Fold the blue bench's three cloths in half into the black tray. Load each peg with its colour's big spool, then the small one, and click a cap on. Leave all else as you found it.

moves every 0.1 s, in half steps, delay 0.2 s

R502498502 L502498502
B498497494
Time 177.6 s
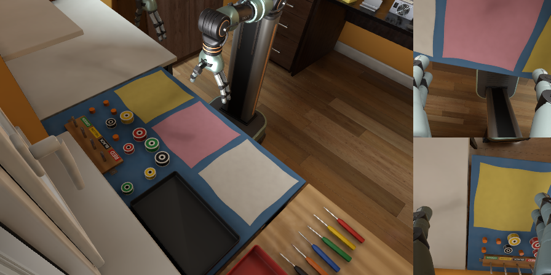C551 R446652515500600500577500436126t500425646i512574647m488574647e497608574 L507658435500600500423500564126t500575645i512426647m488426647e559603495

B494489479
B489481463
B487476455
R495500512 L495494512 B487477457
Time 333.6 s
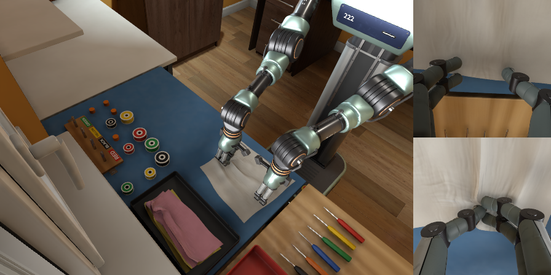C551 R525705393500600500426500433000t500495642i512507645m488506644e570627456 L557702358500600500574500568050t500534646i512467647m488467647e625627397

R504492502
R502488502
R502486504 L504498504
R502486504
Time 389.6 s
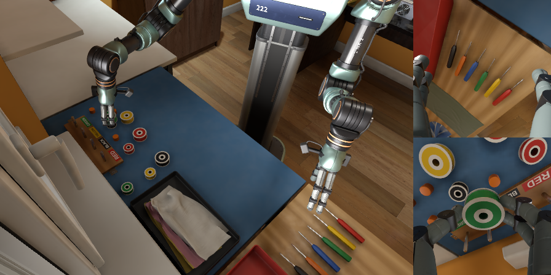C551 R417683422486599498515500401044t500469645i512530646m488530647e460634495 L580668342485591463534540585126t500575645i512426647m488426647e615651430

R443496514502518502500
R445496513500518502500
R443496511500520502500
R441496508500522504500
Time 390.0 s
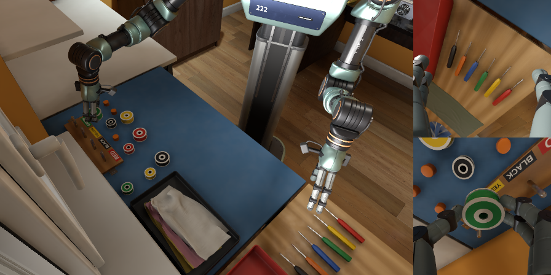C551 R403683425486599500500500400044t500469645i512530646m488530647e455629493 L580668342485591463534540585126t500575645i512426647m488426647e615651430

R441498506500522504500
R445500507502520504500
R456498505502514504500
R466498504500508504500
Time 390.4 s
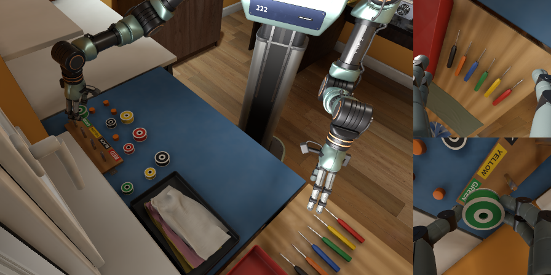C551 R390683427485599503484500401044t500469645i512530646m488530647e452626487 L579668342485591463534540585126t500575645i512426647m488426647e615651430

R474500504500506504500
R482502503
R492502502
R498502500
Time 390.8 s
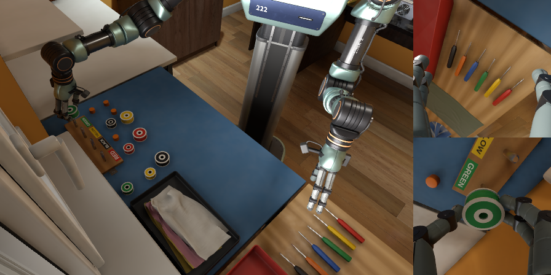C551 R383684428483598504478500402044t500469645i512530646m488530647e450623481 L579668342485591463534540585126t500575645i512426647m488426647e615651430

hold
hold
hold
R502496502
hold
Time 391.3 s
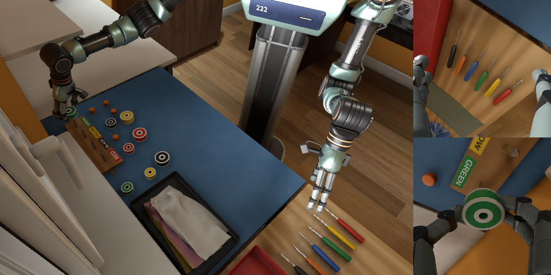C551 R382685428483598504478500402044t500469645i512530646m488530647e450622479 L580668342485592463534540585126t500575645i512426647m488426647e615651430

R504496502
R506498502
R506500502
R506500500
R506502500
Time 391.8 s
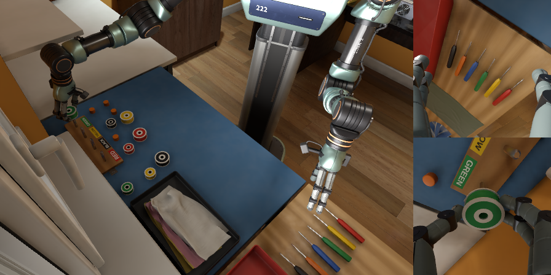C551 R382685428483598504478500402044t500469645i512530646m488530647e450622480 L580668342485592463534540585126t500575645i512426647m488426647e615651430

R506502502
R504502502
R502502502
R502502500
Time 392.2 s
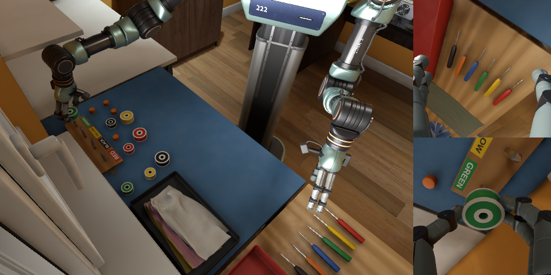C551 R382686428483598504478500402044t500469645i512530646m488530647e451623480 L580668342485592463534540585126t500575645i512426647m488426647e615651430

R502502500
R502502500
R502504502
R504502502
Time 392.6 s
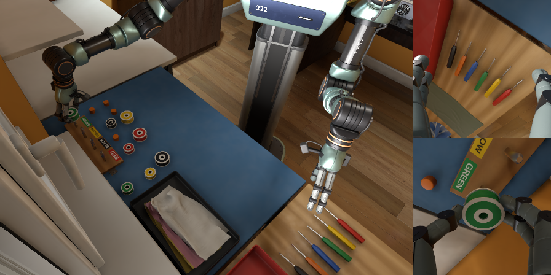C551 R382688428483598504478500402044t500469645i512530646m488530647e451623479 L580668342485592463534540585126t500575645i512426647m488426647e615651430

R504500502
hold
R502498502
hold
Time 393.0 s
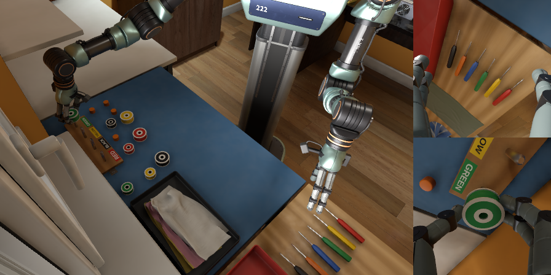C551 R382689428483598504478500402044t500469645i512530646m488530647e451623479 L580668342485592463534540585126t500575645i512426647m488426647e615651430

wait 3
R504496500
hold
hold
R504496502
hold
hold
R502500500
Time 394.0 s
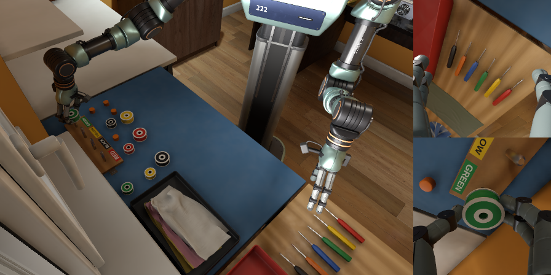C551 R383689428483598504478500402044t500469645i512530646m488530647e451623479 L580668342485592463534540585126t500575645i512426647m488426647e615651430

R502506500
R504514500
R504522500
R504526502
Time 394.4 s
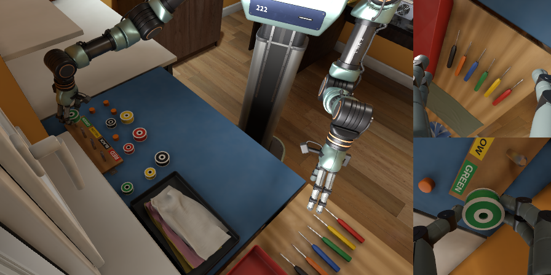C551 R382690428483598504478500402044t500469645i512530646m488530647e451624479 L580668342485592463534540585126t500575645i512426647m488426647e615651430

R504526500
R502524500
R502522500
R504516502
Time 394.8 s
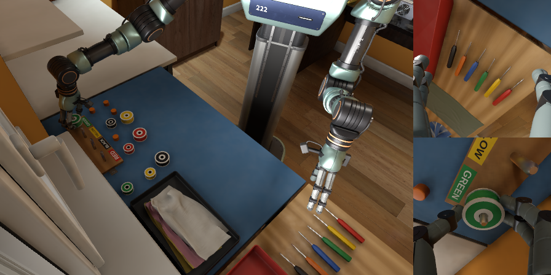C551 R383697428483598504478500402044t500469645i512530646m488530647e452624477 L579668342485591463534540585126t500575645i512426647m488426647e615651430

R504510502
hold
hold
hold
